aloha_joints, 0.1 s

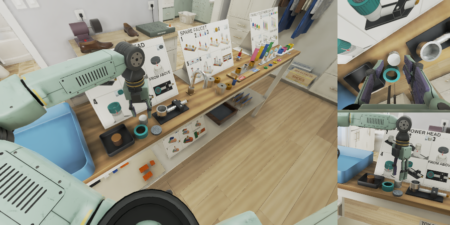R joints -53 108 82 115 70 90 -48, 651 -56 910, -1 0 -100, -26 -97 0, 52. Torso joints 610. Camera 231 -27 1340, 64 -23 -73, -34 -94 0
[-0.923, 1.891, 1.428, 2.001, 1.215, 1.562, -0.836, 0.43, 0.610]

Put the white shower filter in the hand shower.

[-0.922, 1.883, 1.441, 2.007, 1.227, 1.553, -0.838, 0.43, 0.610]
